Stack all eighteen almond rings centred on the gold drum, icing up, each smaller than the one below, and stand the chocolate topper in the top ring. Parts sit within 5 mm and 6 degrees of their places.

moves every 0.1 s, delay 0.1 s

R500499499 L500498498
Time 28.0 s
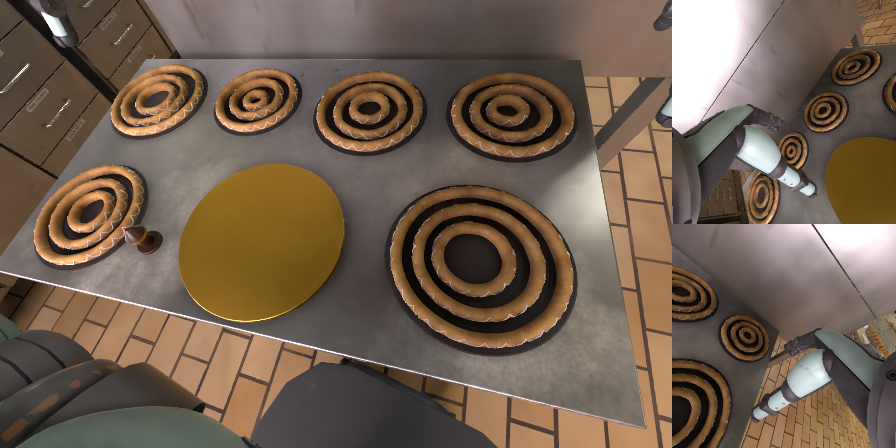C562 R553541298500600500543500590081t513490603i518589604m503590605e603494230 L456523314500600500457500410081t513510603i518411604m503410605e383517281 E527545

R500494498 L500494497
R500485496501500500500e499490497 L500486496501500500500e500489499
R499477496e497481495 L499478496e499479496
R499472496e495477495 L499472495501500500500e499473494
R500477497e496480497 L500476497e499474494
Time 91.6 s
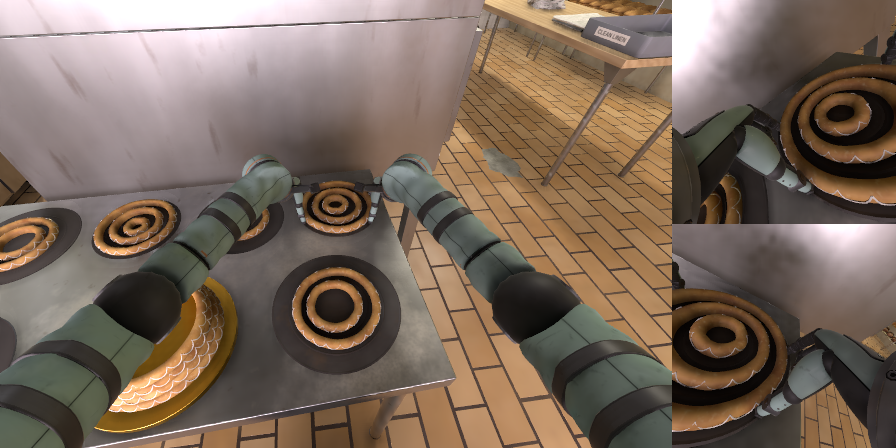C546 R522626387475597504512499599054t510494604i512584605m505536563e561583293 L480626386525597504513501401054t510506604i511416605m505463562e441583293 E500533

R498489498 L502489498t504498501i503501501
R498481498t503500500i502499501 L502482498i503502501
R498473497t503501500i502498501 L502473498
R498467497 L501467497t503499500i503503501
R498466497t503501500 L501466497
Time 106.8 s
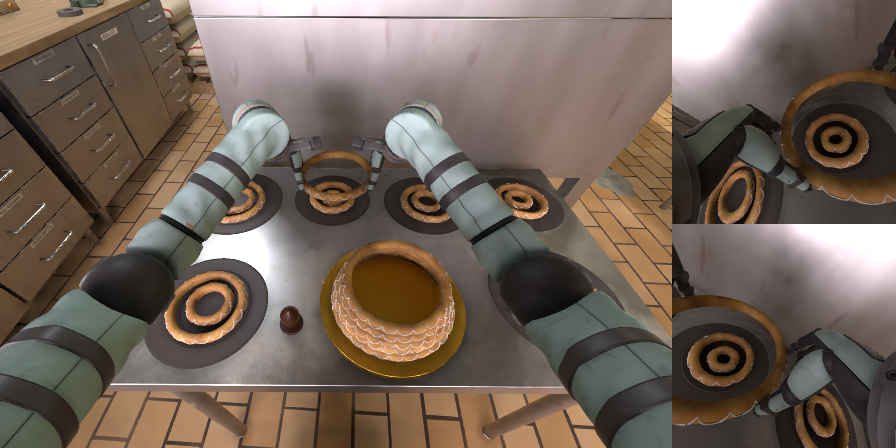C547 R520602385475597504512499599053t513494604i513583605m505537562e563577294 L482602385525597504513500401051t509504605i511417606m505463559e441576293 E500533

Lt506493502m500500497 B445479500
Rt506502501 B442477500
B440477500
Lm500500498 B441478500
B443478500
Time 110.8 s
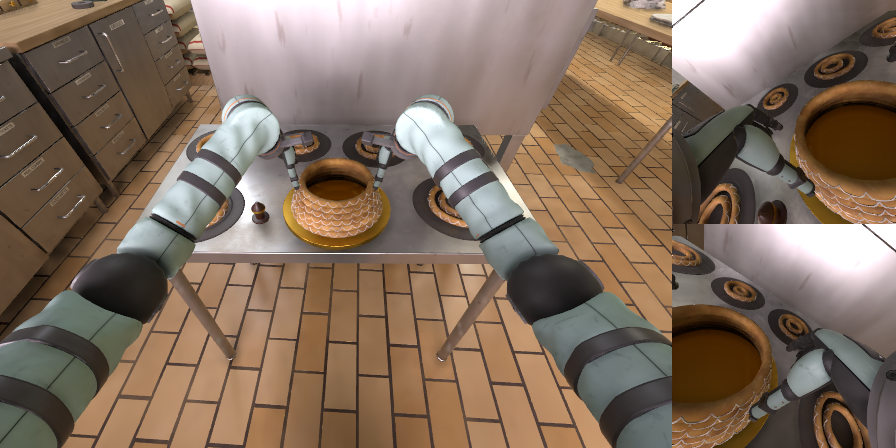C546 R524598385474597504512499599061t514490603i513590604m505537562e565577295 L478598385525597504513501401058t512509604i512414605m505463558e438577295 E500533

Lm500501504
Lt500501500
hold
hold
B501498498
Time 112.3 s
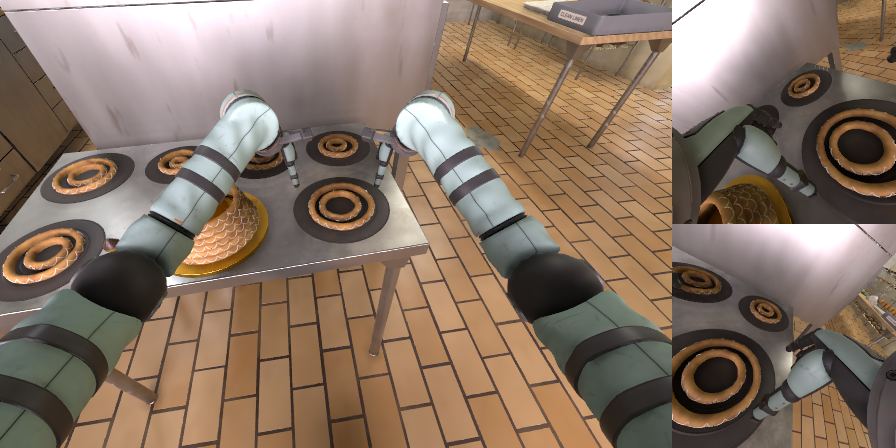C547 R523598385474596504512499599061t513490603i513589604m505537562e561576295 L477597385525597504513501401061t513511603i513411604m505464562e434576294 E500533

hold
hold
hold
R505500500
hold
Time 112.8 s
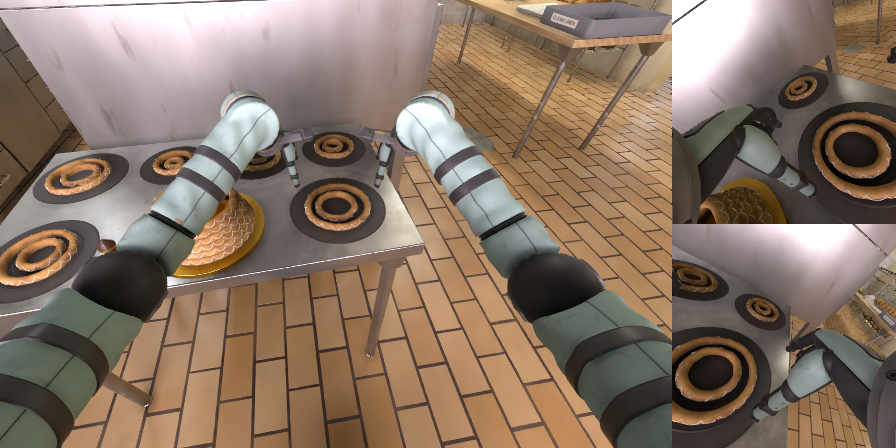C546 R524597385475597504512499599061t513490603i513589604m505537562e565576296 L479597385526597504513501401061t513511603i513411604m505464562e439576296 E500533

hold
hold
hold
hold
R500506499t500503501i500497501 L501506499t500497501i500503501
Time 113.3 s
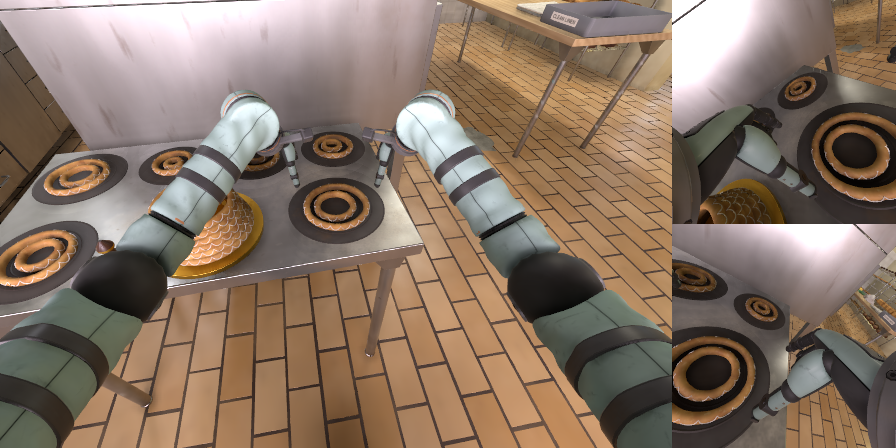C546 R524597385474597504512499599061t513490603i513589604m505537562e565576296 L478597385526597504513501401061t513511603i513411604m505464562e438576295 E500533

R499515499t500505501i500496501 L501515499t500495501i500505501
R497524499500500501500i500496501 L501524498500500499500
R496531499500500502500i500496501 L501530499501500498500t500495501i500504501
R496533498501500502500i500499500 L501533499t500499500i500501500
R497531498 L501532499500500499500
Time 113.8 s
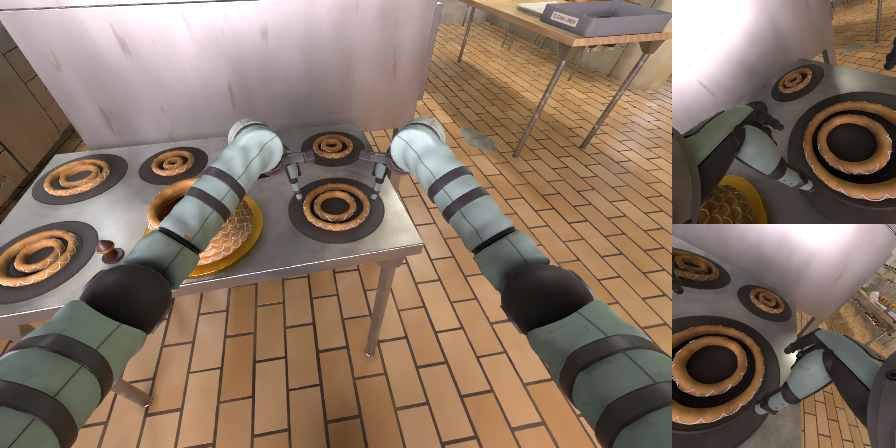C547 R523610385473596504512499599053t513495604i513584605m505537562e564580294 L479610385527596504513501401052t513505605i513417605m505464562e439580293 E500533

R498524499500500501500 L502524498i500499500
R499515499 L501515498
R499507498 L500507498
hold
hold
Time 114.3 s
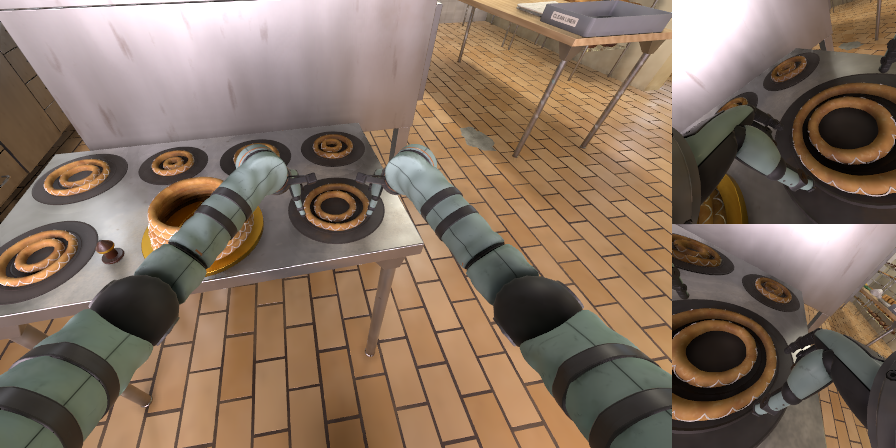C547 R521621386471596504512499599053t513495604i513584605m505537562e562584292 L480621386528596504513501401053t513505604i513416605m505464562e440584292 E500533

hold
L500498498500500499500
R500499498 L500499498
R501504498 L500504498
R501510498 L501510498
R500511499 L502510499501500499500
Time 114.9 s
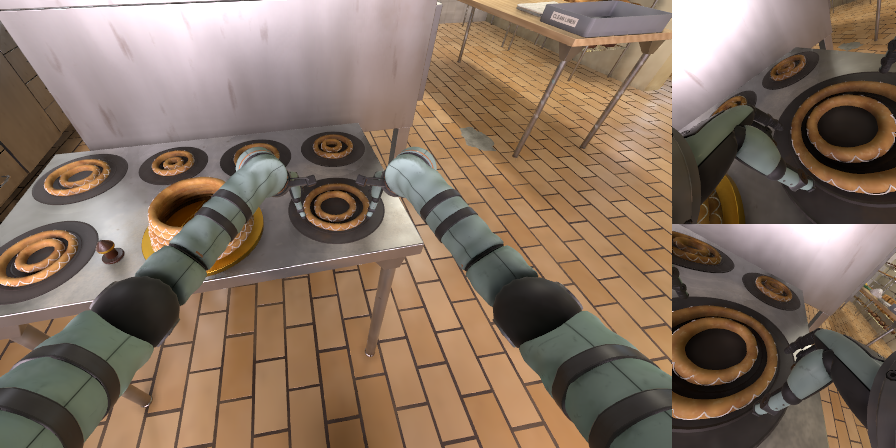C546 R522623386472596504512499599053t513495604i513584605m505537562e562584292 L480623386529596504513500401053t513505604i513416605m505464562e440584292 E500533

R498508499 L502508499
R496504498 L504504498
R493500498 L506500498
R493499499i499500500 L508500499
R494499500t501501500 L507500499
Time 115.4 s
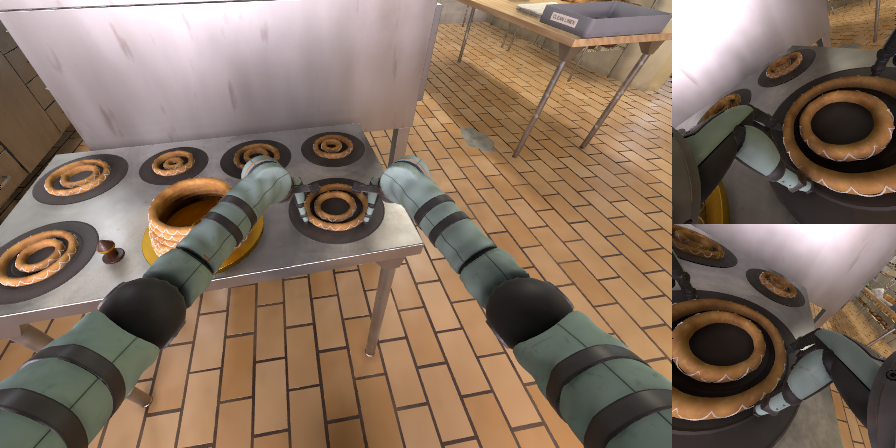C546 R520626386472596504512499599053t512494604i513584605m505537562e560585292 L482626386530595505513501401053t511505604i513416605m505464562e442585292 E500533

R496498499 L505498499t503499501
R497495498t503502501 L504496498
R498489498 L502490498t504498501
R498482498501500501500t504502501i502498501 L501482498t505498501i502502501
R499474498t505502501 L502474497t502497501i501505501
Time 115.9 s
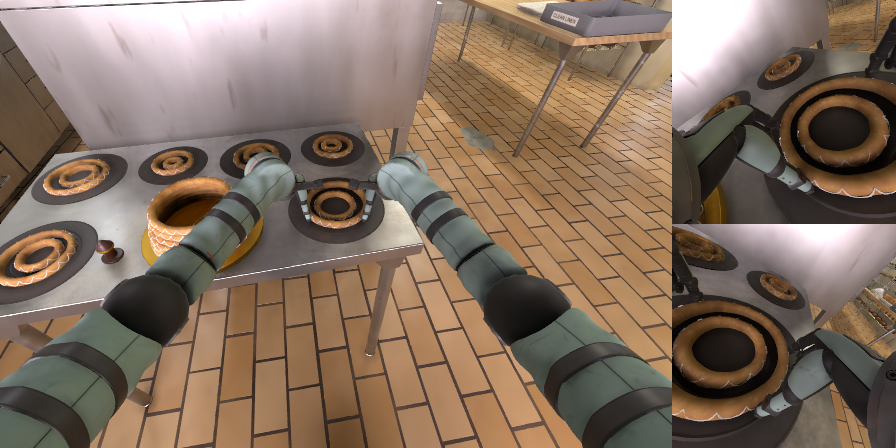C547 R519624386472596504512499599054t510494604i511585604m505537562e559584292 L483624386529596505513501401054t511506605i511415605m505464562e443584292 E500533

R499468497i503497502 L502468497500500500500t502493501i502509502m500500498
R498464497t505502501 L501464498t501492501i501510502m500500497
R498464498t505502501i503496502 L501463498
R498466498t502504501i501496501 L502466498t503494502m500500497
R499468498t501509502i500493502m500500498 L502469498t504496502i502506502m500500497
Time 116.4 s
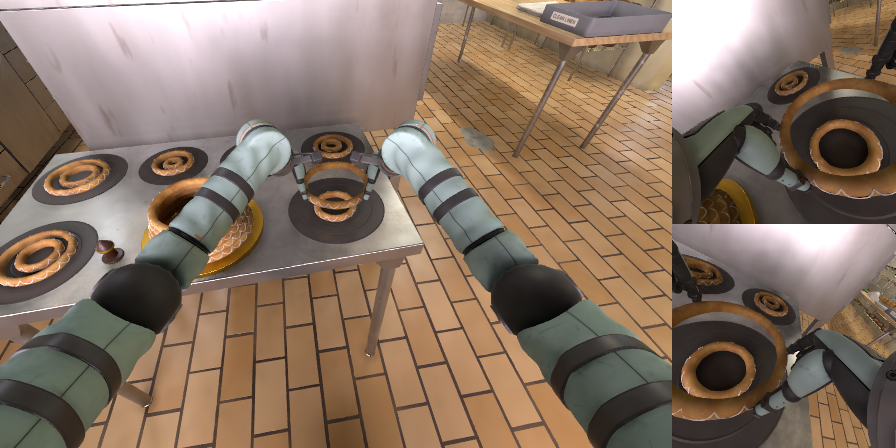C546 R519607386471596505512499599054t512494604i512584605m505537562e560580294 L483607386529596505513501401051t509504604i511416605m505464560e442580294 E500533

R499475498t501510502i500492502m500500497 L502475497t504497501i502504501
R498482498 L502481497t503494501i502506501m500500498
R499489498m500500497 L501489498t502493502i502508502m500500498
Rm500500497 Lm500500498
L501497498i502509502m500500498
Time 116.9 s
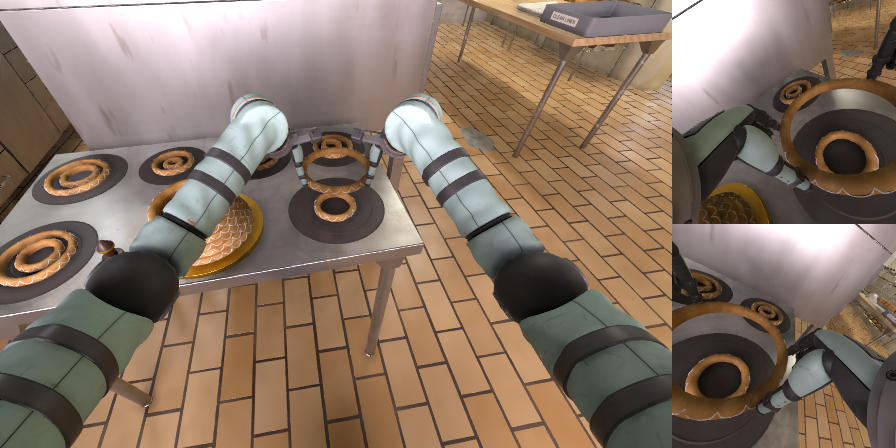C546 R519598386471596505512499599050t510497605i511582606m505537559e560576296 L483598386529596505513501401051t510504605i511416605m505464556e442576295 E500533

Rm500500497 Lm500499498
B500501501
Lm500499499 B497508506
Rm500500498 B493521517
B488534528
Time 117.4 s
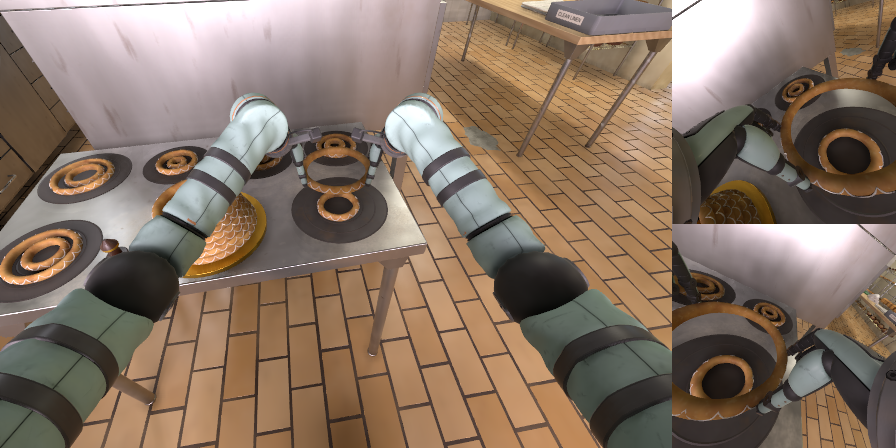C547 R518599386471595504512499599049t510497605i511582606m505537555e560576295 L482598386528596504513501401051t510503605i511418606m505463553e441576295 E500533

B484545536
Rm500501499 B482551540
B482551541
R501498498 B483547539
B486539532
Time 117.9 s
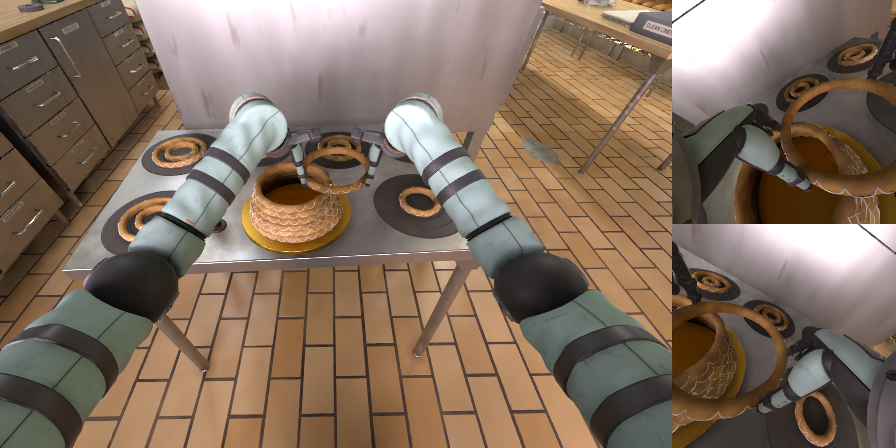C546 R519598386472596505512499599050t510497605i511582606m505538553e566576296 L483598386529595505513501401051t510503605i511418606m505462553e447576297 E500533

B491527522
B496512510
hold
hold
hold
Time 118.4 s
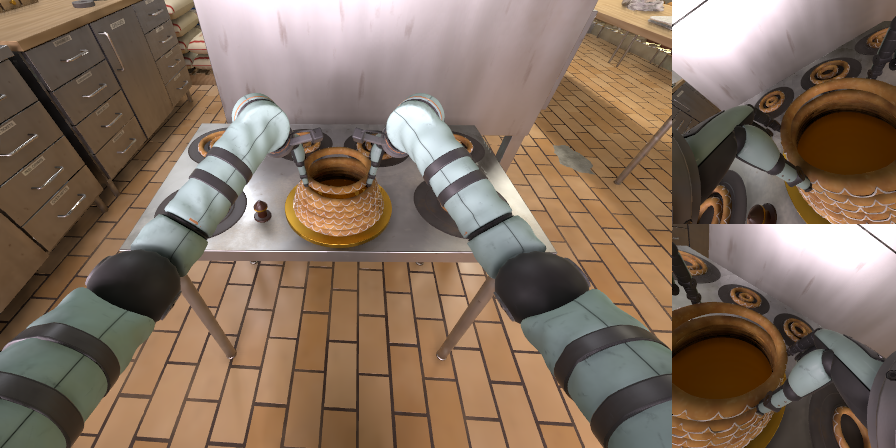C546 R519598386471596505513499599050t510497605i511582606m505538553e561576296 L484598386529596505513501401051t510503605i511418606m505462553e442576295 E500533

hold
hold
hold
hold
hold
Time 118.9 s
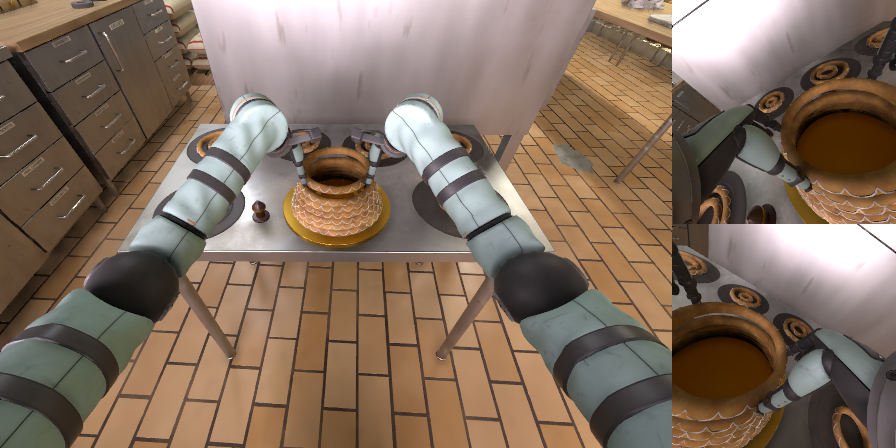C546 R519598386471596505512499599050t510497605i511582606m505538553e561576296 L483598386529596505513501401051t510503605i511418606m505462553e442576295 E500533

hold
R498500498 L501500498
R498503498 L501503498
R499505498 L502505498
R499505498 L502505498
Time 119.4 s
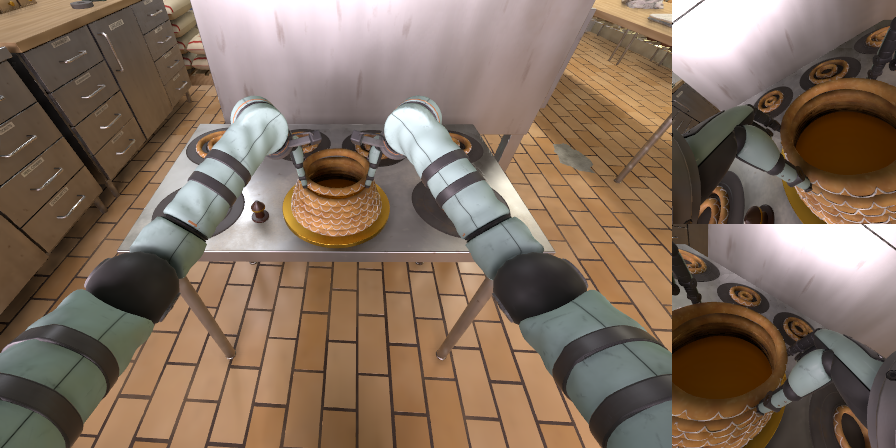C546 R519600386471596505512499599050t510497605i511582606m505538553e560576296 L483600386529596505513501401051t510503605i511418606m505462553e442576295 E500533

R499504498 L502504498
R499503498 L501503498
R498501498 L501501497
hold
hold
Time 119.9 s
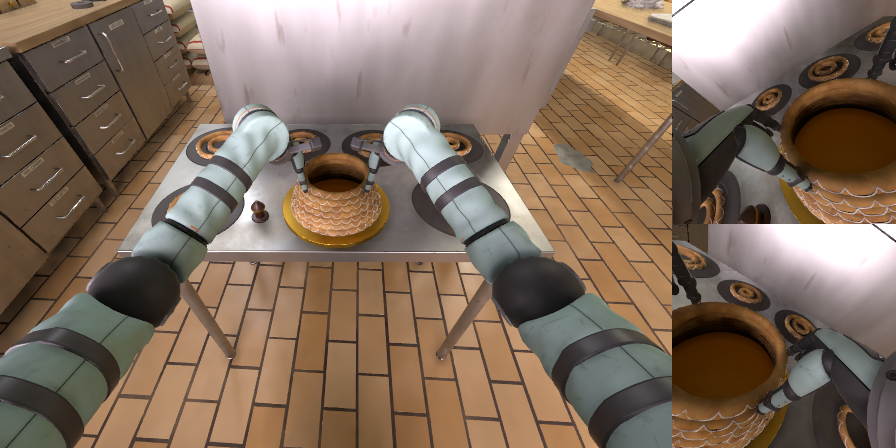C546 R519602386471596505512499599050t510498605i511582606m505538553e560578295 L483602386529596505513501401051t510503605i511418606m505462553e442578295 E500533

hold
R505497498t503505501i502495501 L496497498t502497501i501503501
R510496498t503500500i502500500m500499504 L490496498t500499500i499500500
R510493498t502492498i501508498m500500506 L491493498t499502499i499498499
R506489498t501489498i500513497m500499508 L494489498t500507498i500493498m500501503
R502481498 L497481498t501507498i501493498m500500505
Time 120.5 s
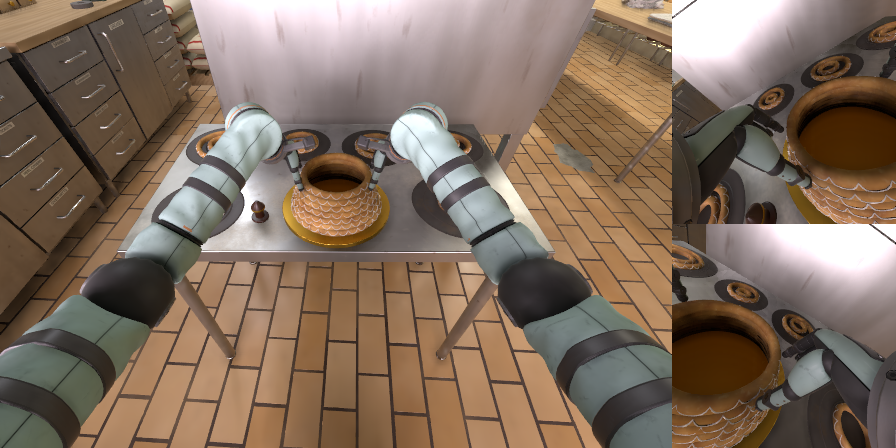C547 R522601386471596505512499599048t512498605i513579607m505537557e562578295 L480601386529596505513501401049t511502605i511419606m505462553e440578294 E500533

R500475498 L499475498t502506499i502494499m500500505
R500482498 L500482498m500500505
R501493498 L500493498t501502500m500501504
hold
L500498499m500500502
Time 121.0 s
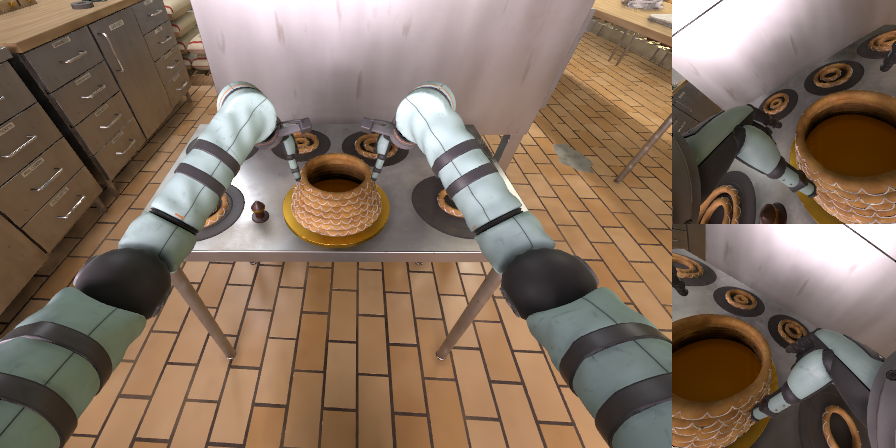C546 R522594386471596505512499599059t513490603i513587604m505536562e562575296 L479594386529596505513501401060t512510603i513411604m505463560e439575296 E500533

R500498498
hold
hold
hold
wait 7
B503503500
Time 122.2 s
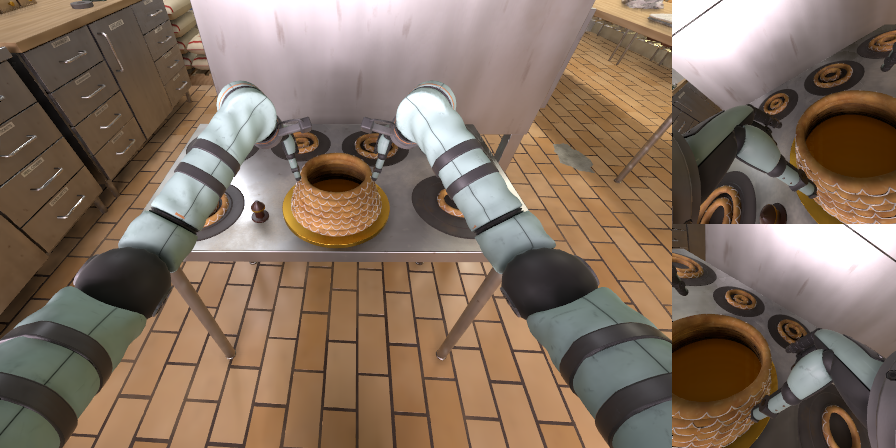C546 R522594386471596505512499599059t513490603i513587604m505536562e563575296 L479594386529596505513501401060t513510603i513411604m505463562e440575296 E500533

B508509501
B514516502
B520523502
B526529502
B531534503
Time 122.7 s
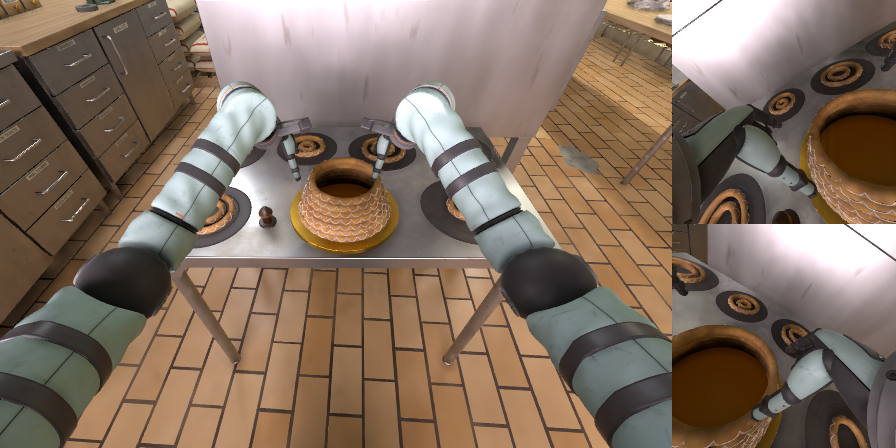C546 R522594387471596505512499599059t513490603i513587604m505536562e561575297 L479593386529596505513501401060t513510603i513411604m505463562e439575297 E500533

B535538504
B538543504
B541546504
B543548504
B545550505
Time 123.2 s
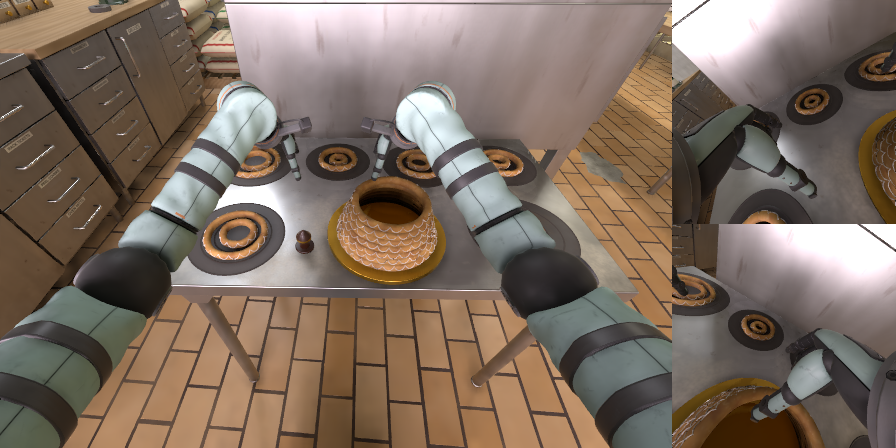C546 R522594386471596505512499599059t513490603i513587604m505536562e562575296 L479594386529596505513501401060t513510603i513411604m505463562e439575296 E500533

B545550505
B545550505
B543548505
B541546504
B538542504
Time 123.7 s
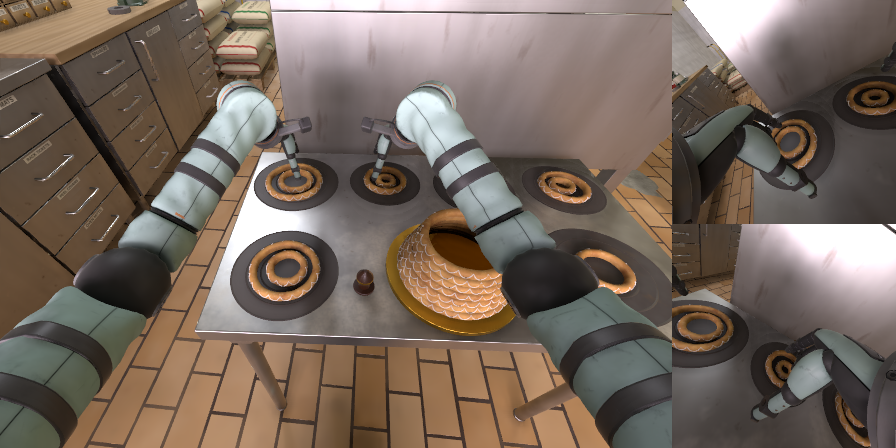C547 R522594386471596505512499599059t513490603i513587604m505536562e563575296 L479594386529596505513501401060t513510603i513411604m505463562e440575295 E500533

B535538504
B530534503
B525528502
B520522502
B514515502
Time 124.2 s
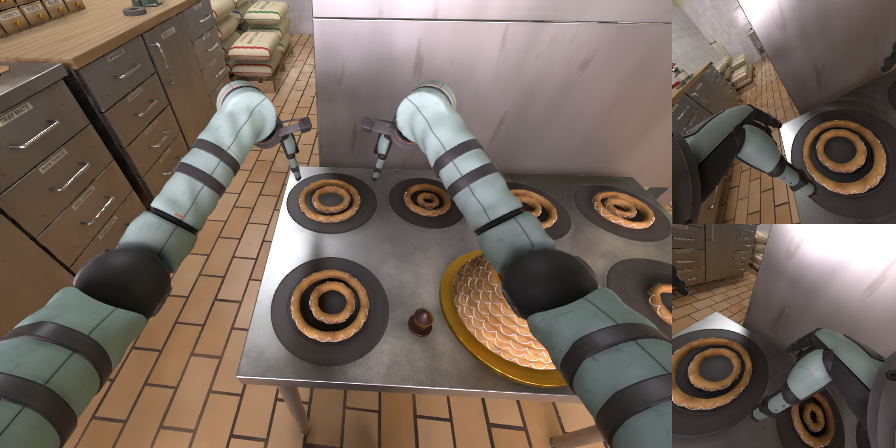C547 R523594386471596504512499599059t513490603i513587604m505536562e564575295 L480594385529595504513501401060t513510603i513411604m505463562e440575295 E500533

B508509501
hold
hold
hold
hold
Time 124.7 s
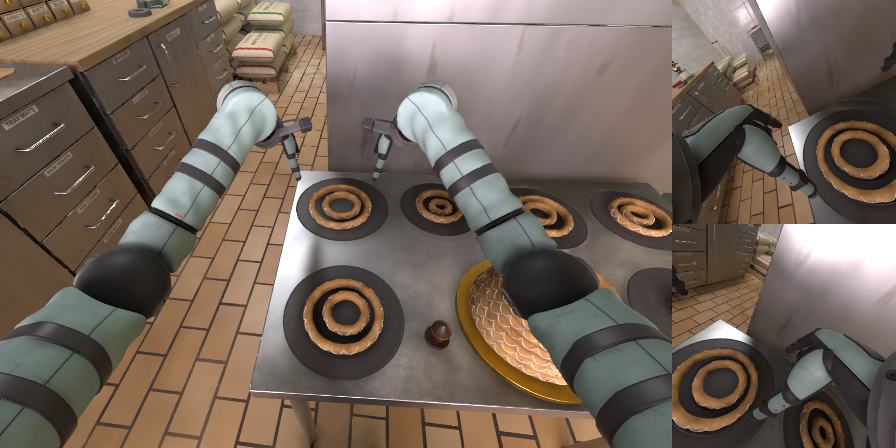C547 R522593386471596505512499599059t513490603i513587604m505536562e563575296 L479593386529596505513501401060t513510603i513411604m505463562e440575295 E500533

hold
hold
hold
hold
hold
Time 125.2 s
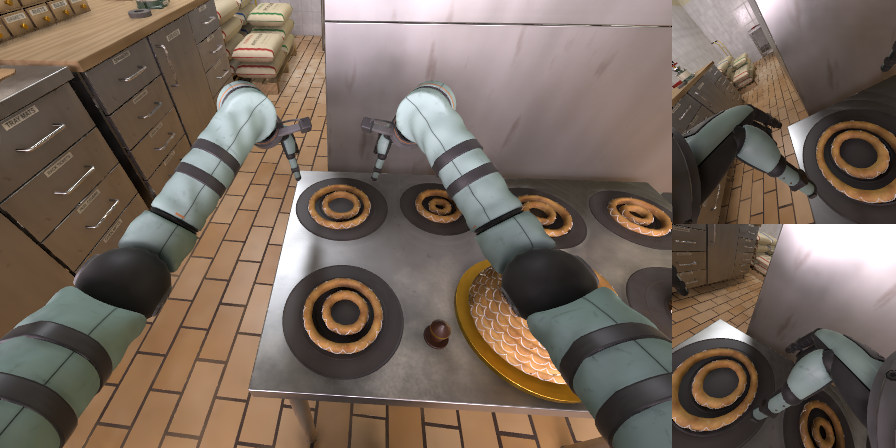C547 R522594386471596505512499599059t513490603i513587604m505536562e563575296 L479594386529596505513501401060t513510603i513411604m505463562e440575296 E500533

hold
hold
hold
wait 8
R500507498t500505501i500498501 L501507498t500497501i500502501
R500517498t500507502i500497501 L503517498t500495501i500504501
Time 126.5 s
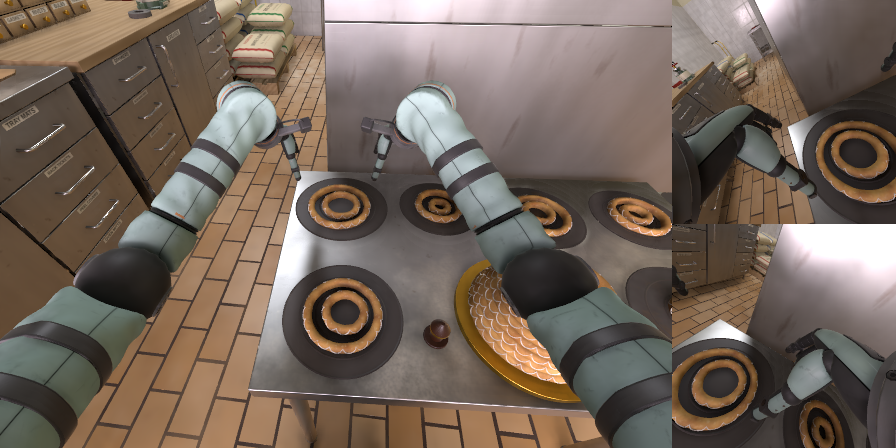C546 R522594386471596505512499599059t513490603i513587604m505536562e563575296 L479594386529596505513501401060t513510603i513411604m505463562e440575296 E500533

R500528498500500501500t500511502i500493502m500500499 L505528498500500499500i500504501
R501536498500500502500t500503500i500499500m500500501 L506536498500500498500t500496501i500504501
R500540498501500502500t500504501i500497501m500500499 L506539497501500498500t500492501i500506501m500500498
R500537497t500496499i500502499m500500501 L505537497t500499500i500497499m499500500
R500528497500500501500 L504529497500500499500t500496501i500499500m500500499
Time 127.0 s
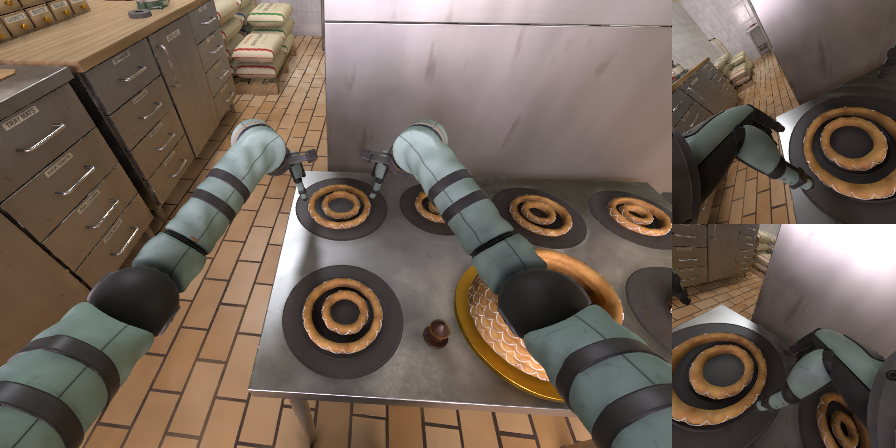C547 R522611386469595505512499599048t513498605i513581606m505536562e563583293 L482611386531595505513501401048t512503605i513421607m505463562e441582293 E500533

R500518498 L503518498t500504499i500493498m500500501
R501508498i500504499 L501508498i500494498
hold
R500498498
Ri500501499
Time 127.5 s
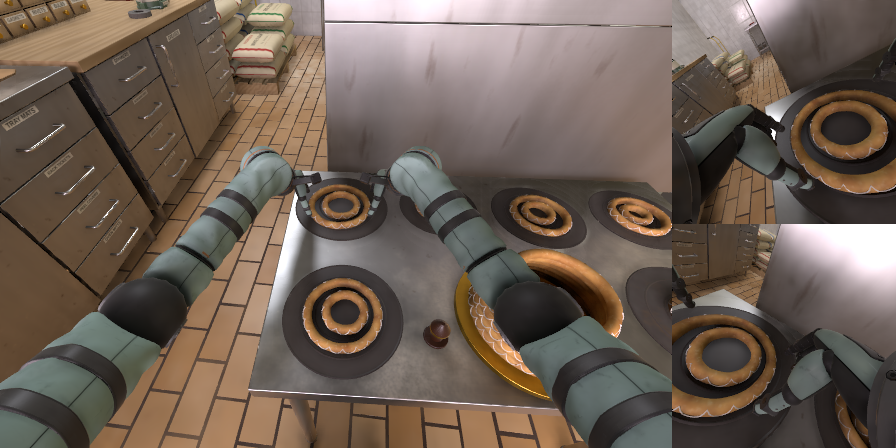C546 R522620386468595505512499599052t513495604i513583606m505536563e562586291 L483621386532595505513501401050t513504604i513420606m505463562e442585291 E500533

Ri500499500
Ri500500499
R500502498i500503499 L500501498
R499508499 L499508499
R499511499 L499511499
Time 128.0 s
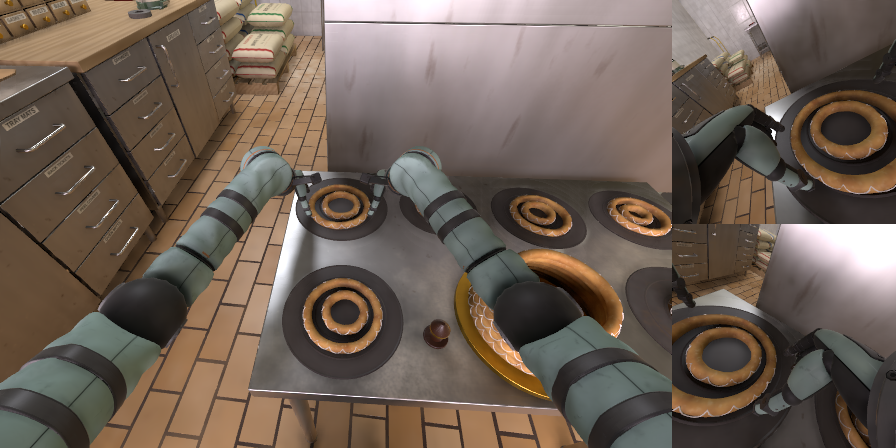C546 R522621386468595505512499599051t513495604i513581606m505536563e562586291 L483621386532595505513501401051t513505604i513419606m505463562e442585291 E500533

R499510498 L500510498
R497506498 L502507498
R495502499 L505502499
R493499499 L507500499i500495498
R492499499 L508500499
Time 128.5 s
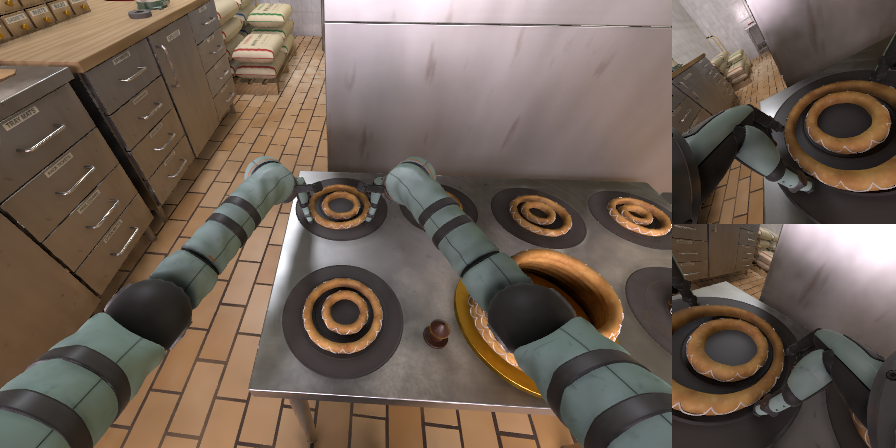C546 R521626386468595505512499599052t512494604i513582606m505536563e560586291 L484626386532595505513501401052t512505604i513419606m505463562e444585292 E500533

R494499500t501501501i500505499 L507499499i500494498
R496497499 L505498498501500500500t504499501
R497492499t503502501i502504499 L503492498i501495498
R498484498i502498500 L502485498t504498501i502496498
R498475497t501504501i502494502m500500499 L501475497t501498501i503499500
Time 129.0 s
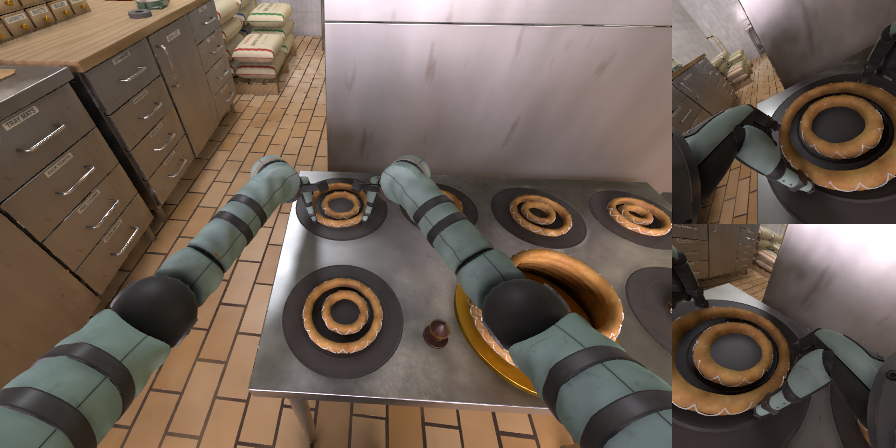C547 R519625386469595505513499599055t511494605i511587604m505536563e559585292 L486625386532595505513501401054t512506604i511415605m505463562e446584292 E500533

R498468497t501508501i502490503m500500498 L501467497t500494501i502505502m500500499
R498462497t501507502m500500497 L502462498t500491501i502509502m500500497
R499460498m500500497 L502460498i502509502
R499461498t502507501i503490502m500500497 L501461497t502493501m500500497
R498463498t502508501i502491502m500500497 L501463498t503495501i502506502m500500497
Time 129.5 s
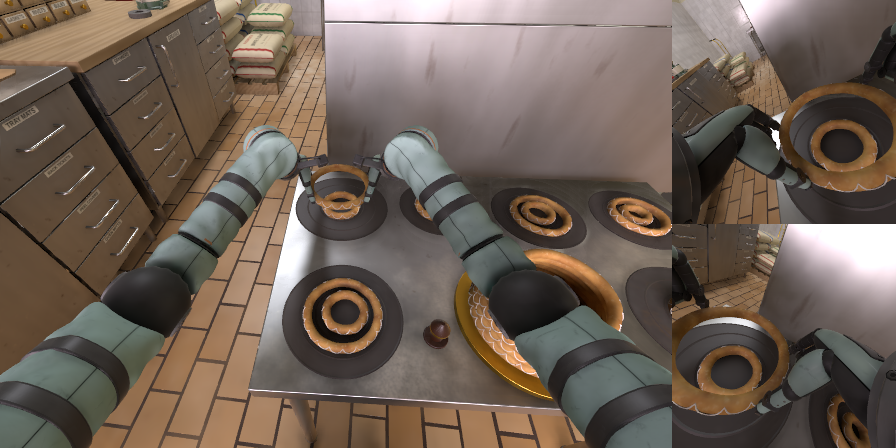C546 R519609386468595505513499599052t511496605i510585605m505536560e560581294 L486609386532595505513501401050t511502605i511417605m505463560e444580293 E500533

R498467498 L502468498t503497501i501503501
R498475497m500500497 L502475498t503499501i501502501m500500497
R498484498t502506501i502493502 L501484498t503497501i501505501
R498492498t502504501i502494502 Lt504493501i502506501
R499496498t502503501i502495502m500501499 L502496498m500499498
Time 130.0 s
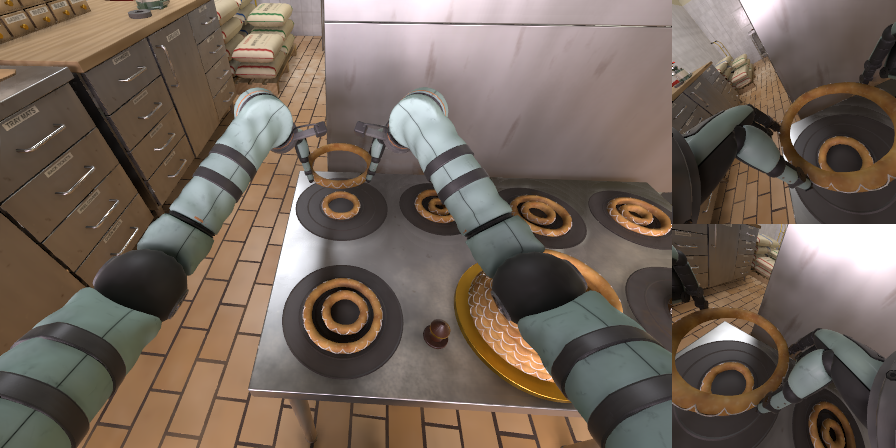C546 R519595386468595505513499599050t510497605i510584605m505536555e560576296 L486595386532595505513501401051t511503605i510417606m505463556e444575296 E500533

Rt502504501i502493502m500501500 Lt503493501i502506502
Rt502507501i502491502 Lt503495501i502505502
Rm500500499 Lt503498500i501502501 B498498500
Lt504496501i501505501m500501501 B494494499
Rt503508501 Lt504493501i501506501 B487487497
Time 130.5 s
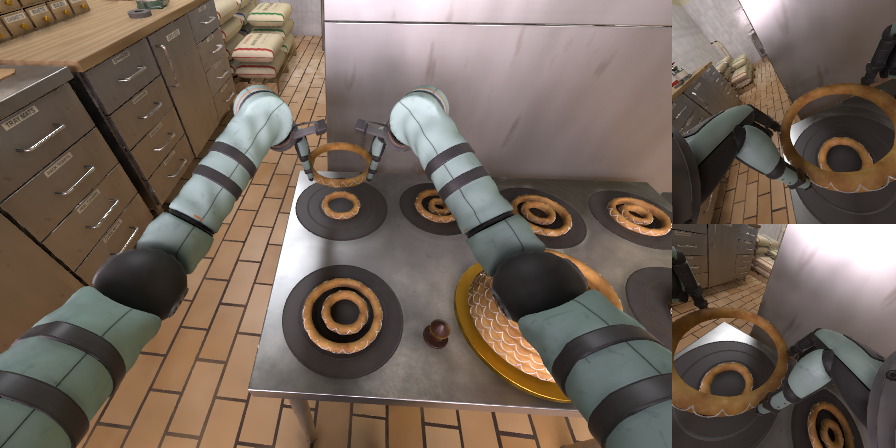C547 R519595386469595505513499599050t510497605i510582606m505537555e560576295 L486595386532595505513501401050t511503605i511418606m505462554e445575295 E500533

Rm500501499 Lt505493501m501500500 B480480496
R502495495501499501500i502494501 Li502504501m500499499 B474474495
R501496495 Lt505496501i501503501 B469469494
Lt505498501i502501501m500500501 B464464493
Rt502506501i502495501 Lt504499501i502501501m500501503 B459460492
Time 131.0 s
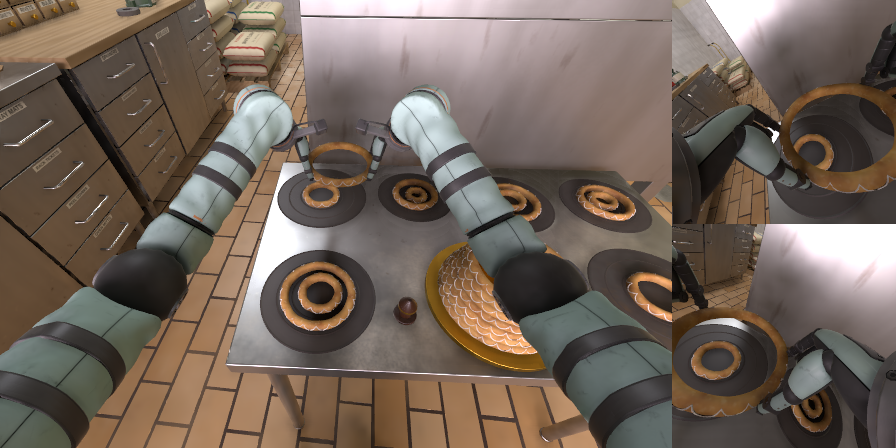C547 R519595386469595505512499599050t510497605i510581606m505538553e561576295 L486595386532595505513501401050t511502605i510417605m505462554e445575295 E500533

Ri502496501 Lt504499500i502500500 B456457492
Rt502505501m500499501 Lt505495501i502505501 B454455491
Lt506492501i502506501m500500499 B452454490
Rt503505501i503497501 B452453490
Rm500500501 Lm500500498 B453454491
